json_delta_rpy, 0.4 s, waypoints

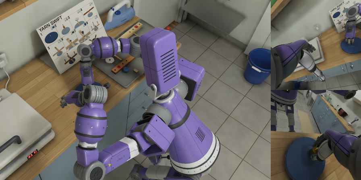R 516 7 72, 0 0 -100, -64 77 0, 27, tips 15 23 124, 24 63 126, 6 66 126, -10 41 66. L 375 280 336, 0 0 -100, -100 0 0, 96, tips 15 12 123, 21 -106 124, 4 -106 125, -13 -107 122. Base. Camera -130 843 1465, 25 -55 -80, -86 -50 8

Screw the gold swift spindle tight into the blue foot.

{"right": {"position": {"x": 0.6, "y": -0.7, "z": -0.7}, "rotation": {"roll": 0.1, "pitch": -0.2, "yaw": -44.7}, "grip": 0.08, "thumb": {"thumb_x": 2.1, "thumb_y": 20.0, "thumb_z": -5.1}, "index": {"index_x": -2.1, "index_y": -9.2, "index_z": -3.9}, "middle": {"middle_x": 0.3, "middle_y": -10.7, "middle_z": -4.1}, "ring": {"ring_x": 0.0, "ring_y": 0.0, "ring_z": -3.0}}, "left": {"position": {"x": 0.7, "y": -0.7, "z": -0.5}}, "base": {"forward": -0.1, "left": -0.1, "turn_left": 0.0}}
